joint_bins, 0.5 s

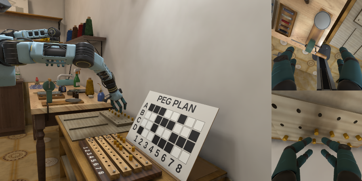R joints 95 55 -119 81 -105 47 142, 609 -385 79, 42 -11 -90, 26 96 0, 23, tips 19 -20 131, 19 20 131, -19 19 131, -19 -19 131. L joints 117 31 -97 89 -67 97 -32, 479 111 340, 0 0 -100, 0 -100 0, 112, tips 19 66 131, 19 -66 131, -19 -66 131, -19 66 131. Torso joints 663. Base. Camera -326 -1101 383, 83 54 -15, 55 -84 4

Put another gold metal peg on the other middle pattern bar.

127 128 128 128 128 127 128 54 128 128 128 128 128 128 128 128 128 128 128 128 128 128 128 128 128 128 128 255 128 128 128 128 128 128 128 128 128 128 128 128 128 128 128 128
